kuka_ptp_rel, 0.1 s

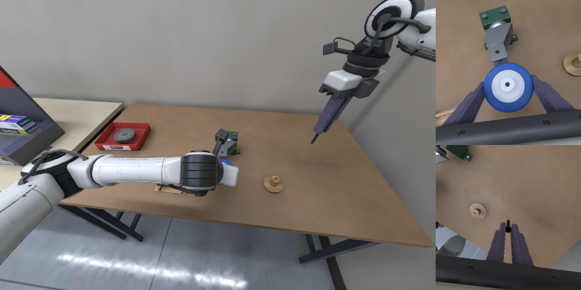R joints 108 51 -97 86 -79 99 -166, 504 -319 228, 0 0 -100, 36 -93 0, 12. L joints 65 20 -83 121 -145 93 77, 443 -10 85, 55 -16 -82, -29 -96 0, 93. Torso joints 391. Base. Head 0 46. Camera 151 0 521, 69 0 -72, 0 -100 0

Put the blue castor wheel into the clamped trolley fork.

R: GRIP(7.3)
L: PTP_REL {A1 0.08, A2 -0.04, A3 0.09, A4 -0.54, A5 0.10, A6 -0.36, A7 -0.34}
L: GRIP(83.1)
